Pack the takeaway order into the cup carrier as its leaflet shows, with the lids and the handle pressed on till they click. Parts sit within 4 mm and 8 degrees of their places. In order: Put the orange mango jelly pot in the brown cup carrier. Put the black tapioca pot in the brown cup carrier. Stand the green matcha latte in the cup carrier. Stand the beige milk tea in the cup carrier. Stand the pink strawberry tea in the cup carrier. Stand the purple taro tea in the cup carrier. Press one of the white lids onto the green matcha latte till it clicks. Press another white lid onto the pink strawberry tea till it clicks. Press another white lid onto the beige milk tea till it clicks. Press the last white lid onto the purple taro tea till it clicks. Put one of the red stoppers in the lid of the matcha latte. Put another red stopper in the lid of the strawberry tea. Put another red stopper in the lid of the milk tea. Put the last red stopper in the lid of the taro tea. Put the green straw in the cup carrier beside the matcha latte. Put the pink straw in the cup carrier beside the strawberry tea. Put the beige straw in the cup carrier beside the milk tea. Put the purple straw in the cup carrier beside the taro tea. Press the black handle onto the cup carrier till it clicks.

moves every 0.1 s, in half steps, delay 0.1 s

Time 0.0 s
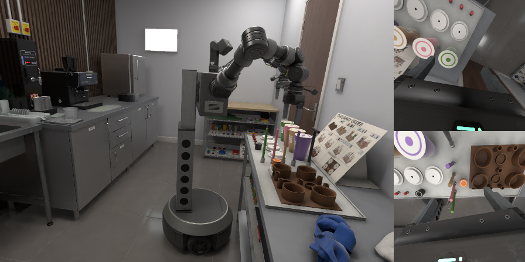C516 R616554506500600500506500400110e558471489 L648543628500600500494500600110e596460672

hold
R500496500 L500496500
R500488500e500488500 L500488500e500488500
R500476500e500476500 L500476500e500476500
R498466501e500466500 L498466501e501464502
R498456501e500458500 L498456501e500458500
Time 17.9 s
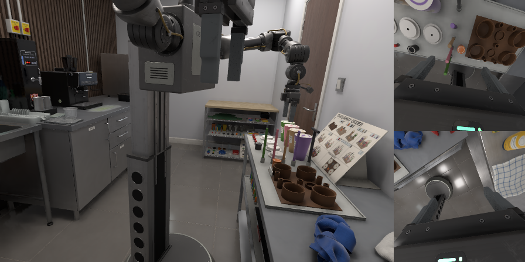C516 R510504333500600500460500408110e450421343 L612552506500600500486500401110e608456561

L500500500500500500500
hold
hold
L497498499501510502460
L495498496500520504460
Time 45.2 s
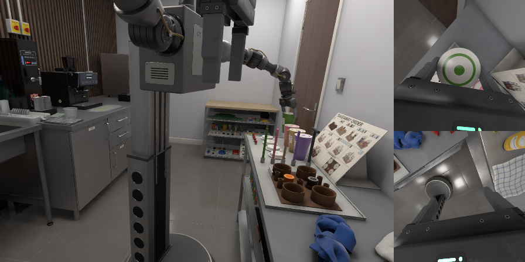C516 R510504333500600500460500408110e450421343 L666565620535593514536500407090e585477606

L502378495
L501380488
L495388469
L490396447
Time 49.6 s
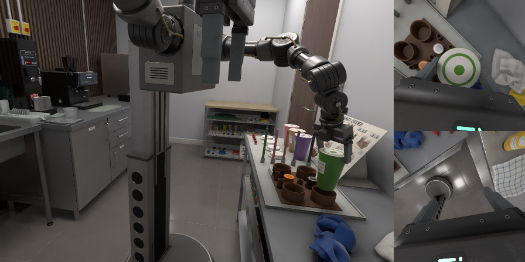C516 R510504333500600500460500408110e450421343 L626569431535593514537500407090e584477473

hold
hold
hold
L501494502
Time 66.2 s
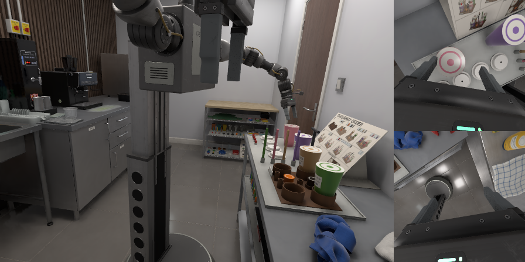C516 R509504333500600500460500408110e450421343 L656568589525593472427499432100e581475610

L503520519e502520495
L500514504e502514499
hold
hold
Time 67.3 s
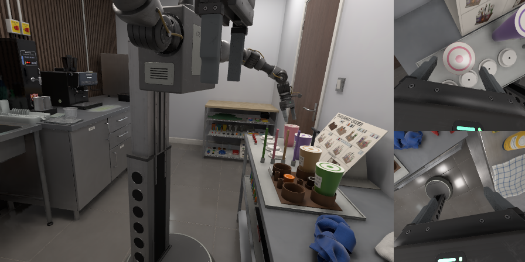C516 R510504333500600500460500408110e450421343 L657571594525593472425500434100e582478609

hold
L506522494
L510542488
L512554484
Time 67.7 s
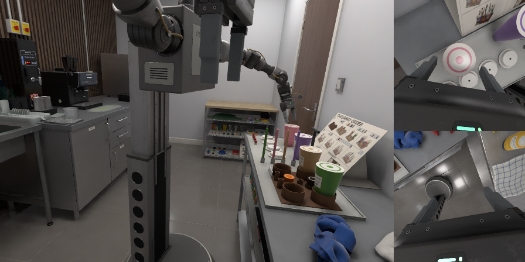C516 R509504333500600500460500408110e450421343 L658574593525593472425500434100e583479608

L514550484
L510538488
L505522493500500500482
L501510497
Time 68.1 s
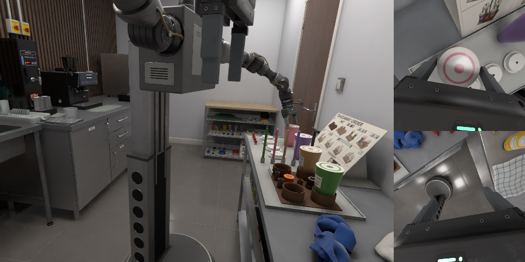C516 R510504333500600500460500408110e450421343 L660583590525593472425500434100e588484603

L500504500
hold
L500504500500500500500
hold
hold
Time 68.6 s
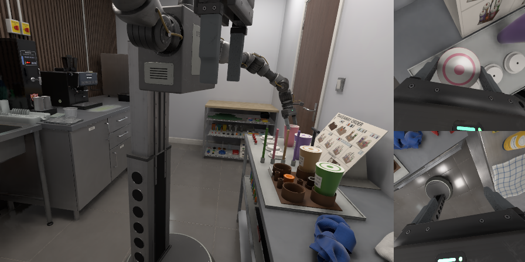C516 R509504333500600500460500408110e450421343 L660584590525593472425500434090e588485602

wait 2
L497474495
L495444487
L490416464499490498500
L476404442499482498500
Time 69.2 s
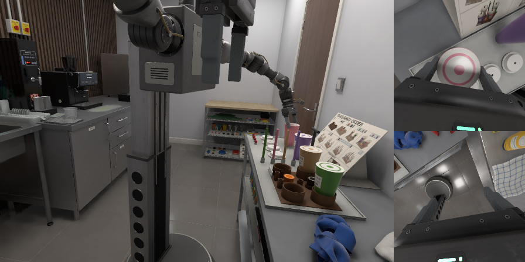C516 R510504333500600500460500408110e450421343 L660579589525593472425500434090e587482604

L469402426499478498500
L468406419498478501500
L470412419498478501500
L474414421498478501500
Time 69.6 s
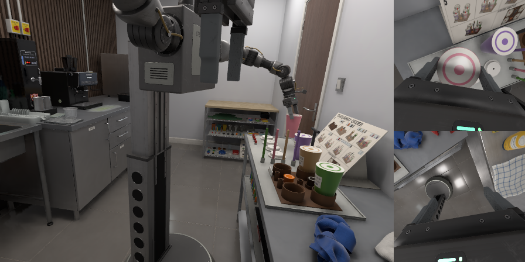C516 R509504333500600500460500408110e450421343 L655561576529593476435501424090e580474611

L472414422497478499500
L470412419499478498500
L466416416500478500500e519466481
L466420411500476500500e532462467
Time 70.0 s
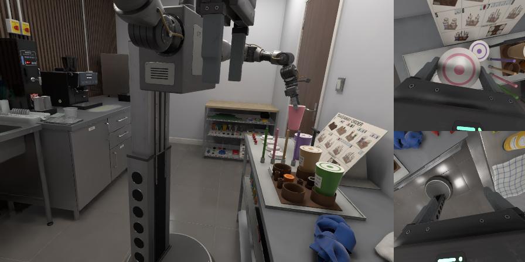C516 R510504333500600500460500408110e450421343 L649545560532593481448500415090e579470611

L465432405500474500500e540458456
L463444397500472500500e549452442
L460460396500472500500e554442423
L459468393500470500500e556424405
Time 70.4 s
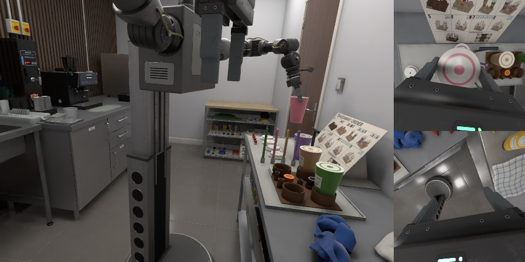C516 R510504333500600500460500408110e450421343 L642532542535593487464500407090e587462602

L456482392500470500500e552414389
L455488390500470500500e549424372
L454496393500470500500e543434359
L456500392500470500500e535442350
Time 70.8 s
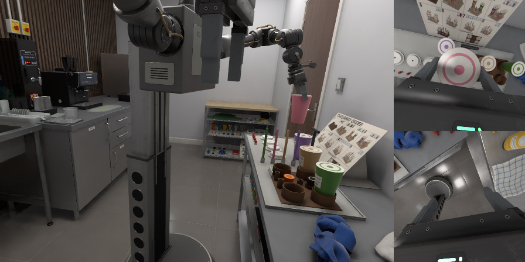C516 R510504333500600500460500408110e450421343 L633528520537593495485500401090e598447580

L457506394500470500500e526458345
L455512395500470500500e514466343
L455518395499470498500e502474338
L456522397499468498500e494490344
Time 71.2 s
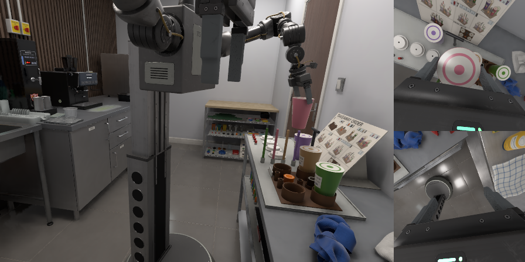C516 R510504333500600500460500408110e450421343 L625530498537593503507500400090e604437549

L456530397500468500500e491514351
L455536399500470500500e477514356
L458536400498472501500e465510362
L458538400498472501500e462526370
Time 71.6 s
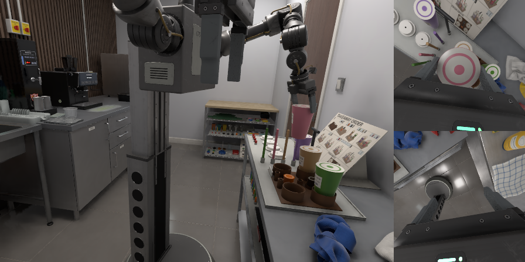C516 R510504333500600500460500408110e450421343 L615538474536593512531500405090e600438510

L458536400499472498500e463544379
L457538403499472498500e450542381
L458540405500470500500e442542388
L459542406500470500500
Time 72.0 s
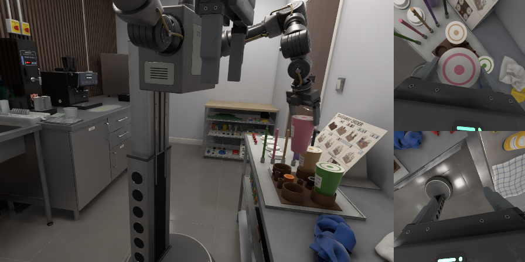C516 R510504333500600500460500408110e450421343 L606546454532593519550500413090e590447486

L463550418499474498500
L470558432499480498500
L482564458
L490564478
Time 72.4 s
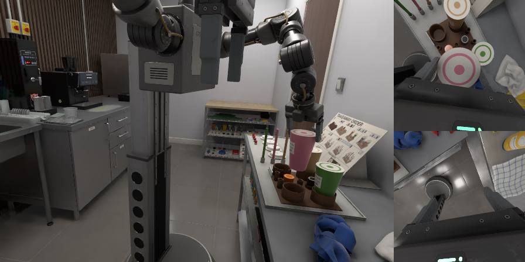C516 R509504332500600500460500408110e450421343 L600556439529593524563501423090e582458473

L496552493497500499500
L500534500
L501514502500500500500
hold
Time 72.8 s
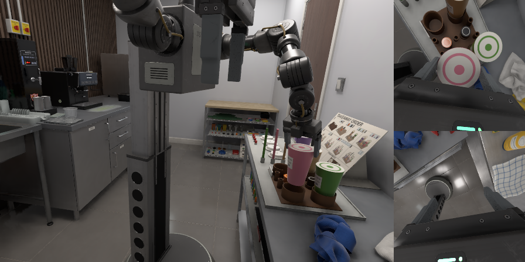C516 R510504333500600500460500408110e450421343 L599567435529593524565500424090e580468469

hold
hold
hold
hold
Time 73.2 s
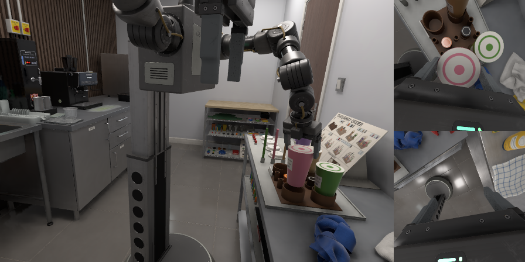C516 R510504332500600500460500408110e450421343 L599568435529593524564500424090e579469468

hold
hold
L498496501
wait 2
L499496503
hold
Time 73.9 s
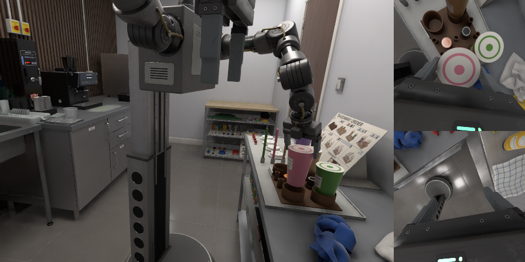C516 R510504333500600500460500408110e450421343 L599568436529593524564500424090e579469468

hold
L497508499
L497522499
L496534500
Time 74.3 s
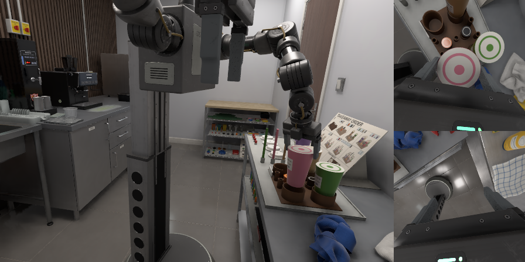C516 R510504333500600500460500408110e450421343 L599570436529593524565500424090e579471468

L498538501
L500540500e497540499
L498538501e497540499
L498530501
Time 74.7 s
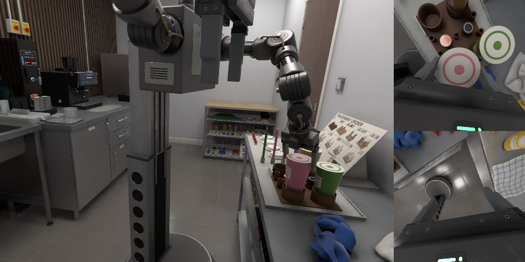C516 R510504332500600500460500408110e450421343 L599578436529593525565500424090e579476468

L498520501
L498512501
L500506500
hold
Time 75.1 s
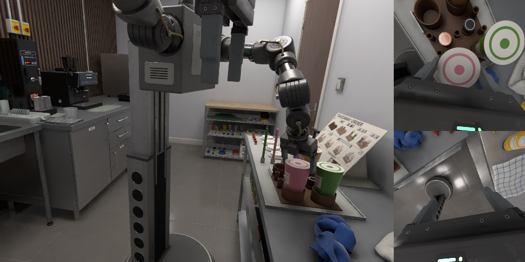C516 R510504332500600500460500408110e450421343 L598582436529593524564500424090e578481467

hold
L498502501500500500514
L498502501500500500510
hold
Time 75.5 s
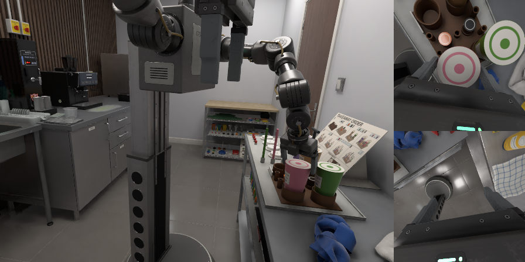C516 R509504333500600500460500408110e450421343 L599583436529593524565500424103e578482467

hold
L500494500
L501472502
L503446505
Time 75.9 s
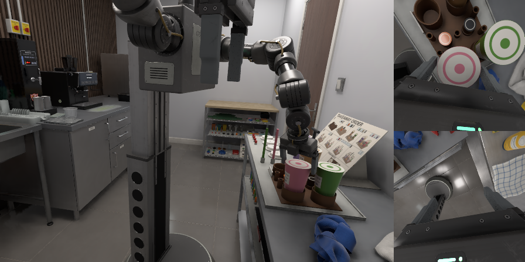C516 R509504333500600500460500408110e450421343 L598582436529593524564500424100e578482467

L512428523500506500500
L523424547500514500500
L536436571500522500500
L544456587500528500500
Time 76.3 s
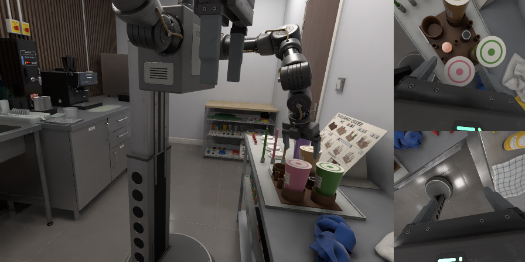C516 R509504332500600500460500408110e450421343 L601568442531593522559500419100e584470473

L546470595501528502500e562448591
L547476597501524502500e554452592
L545482592500526500500e546462591
L542488587500530500500e543472597
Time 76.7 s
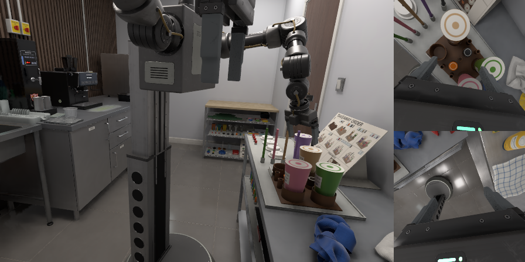C516 R510504333500600500460500408110e450421343 L611562461534593516543500410100e597458491

L541492585500534500500e546494611
L544496587500534500500e544506621
L548500594500536500500e541516641
L549500601501534502500e531520647
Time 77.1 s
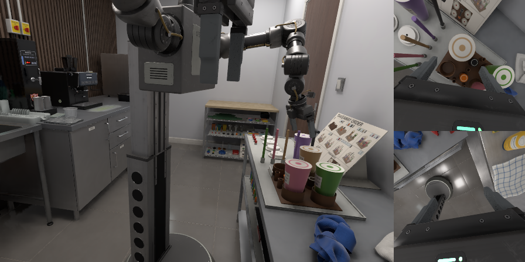C516 R509504332500600500460500408110e450421343 L620560478537593507520500402100e606456514

L548500599500532500500e519526655
L547498597500534500500e505522658
L546500598500534500500e492528659
L546500598500534500500e477528657
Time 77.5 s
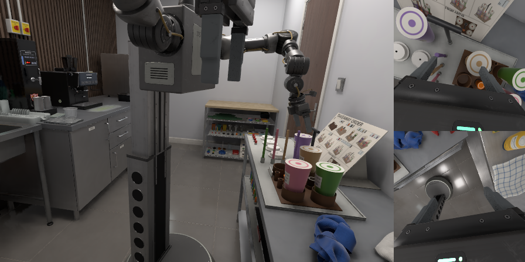C516 R510504333500600500460500408110e450421343 L631560501537593497492500400100e610461554

L547500597500534500500
L547502597500534500500
L541500585499536498500
L536504576499536498500
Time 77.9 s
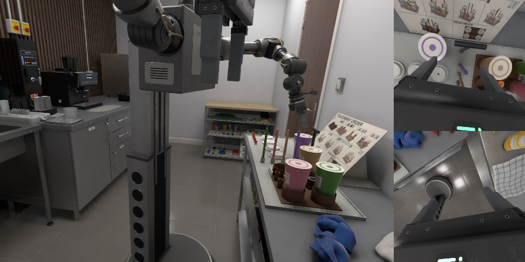C516 R510504333500600500460500408110e450421343 L639561519536593490472500404100e605465575

L534510572500530500500e458526579
L535520574500520500500e465530562
L529534562500512500500
L519544540500508500500
